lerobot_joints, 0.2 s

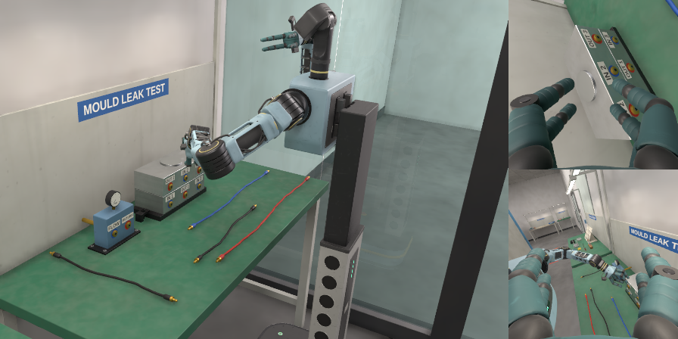R joints 38 37 34 130 -57 91 -77, 307 -207 669, 26 96 -7, 93 -27 -23, 112, tips 19 -66 131, 19 66 131, -19 66 131, -19 -66 131. L joints 40 62 -61 121 54 -36 14, 496 107 257, 53 -58 -62, -46 41 -78, 44, tips 19 30 131, 19 -30 131, -19 -30 131, -19 30 131. Torso joints 903. Base. Camera -482 1637 948, 39 -84 -38, -90 -44 7
{"right_j1.pos": 38.0, "right_j2.pos": 37.4, "right_j3.pos": 33.5, "right_j4.pos": 130.0, "right_j5.pos": -57.0, "right_j6.pos": 90.6, "right_j7.pos": -77.4, "right_grip.pos": 100, "right_thumb_x.pos": 18.6, "right_thumb_y.pos": -65.9, "right_thumb_z.pos": 131.2, "right_index_x.pos": 18.6, "right_index_y.pos": 65.7, "right_index_z.pos": 131.2, "right_middle_x.pos": -18.6, "right_middle_y.pos": 65.7, "right_middle_z.pos": 131.2, "right_ring_x.pos": -18.6, "right_ring_y.pos": -65.7, "right_ring_z.pos": 131.2, "left_j1.pos": 39.8, "left_j2.pos": 61.6, "left_j3.pos": -60.8, "left_j4.pos": 120.8, "left_j5.pos": 54.4, "left_j6.pos": -35.6, "left_j7.pos": 14.2, "left_grip.pos": 39, "left_thumb_x.pos": 18.6, "left_thumb_y.pos": 30.0, "left_thumb_z.pos": 131.1, "left_index_x.pos": 18.6, "left_index_y.pos": -30.2, "left_index_z.pos": 131.0, "left_middle_x.pos": -18.6, "left_middle_y.pos": -30.2, "left_middle_z.pos": 131.0, "left_ring_x.pos": -18.6, "left_ring_y.pos": 30.3, "left_ring_z.pos": 131.0, "t1.pos": 903.0, "forward.pos": 0.0, "left.pos": 0.0, "turn_left.pos": 0.0}

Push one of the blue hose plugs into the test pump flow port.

{"right_j1.pos": 38.0, "right_j2.pos": 37.4, "right_j3.pos": 33.6, "right_j4.pos": 130.1, "right_j5.pos": -56.9, "right_j6.pos": 90.5, "right_j7.pos": -77.4, "right_grip.pos": 100, "right_thumb_x.pos": 18.6, "right_thumb_y.pos": -65.8, "right_thumb_z.pos": 131.2, "right_index_x.pos": 18.6, "right_index_y.pos": 65.7, "right_index_z.pos": 131.2, "right_middle_x.pos": -18.6, "right_middle_y.pos": 65.7, "right_middle_z.pos": 131.2, "right_ring_x.pos": -18.6, "right_ring_y.pos": -65.7, "right_ring_z.pos": 131.2, "left_j1.pos": 49.2, "left_j2.pos": 51.7, "left_j3.pos": -72.3, "left_j4.pos": 112.7, "left_j5.pos": 60.0, "left_j6.pos": -59.0, "left_j7.pos": 38.2, "left_grip.pos": 39, "left_thumb_x.pos": 18.6, "left_thumb_y.pos": 29.7, "left_thumb_z.pos": 131.2, "left_index_x.pos": 18.6, "left_index_y.pos": -30.4, "left_index_z.pos": 131.5, "left_middle_x.pos": -18.6, "left_middle_y.pos": -30.4, "left_middle_z.pos": 131.5, "left_ring_x.pos": -18.6, "left_ring_y.pos": 30.4, "left_ring_z.pos": 131.5, "t1.pos": 902.8, "forward.pos": -0.1, "left.pos": -0.1, "turn_left.pos": 0.0}
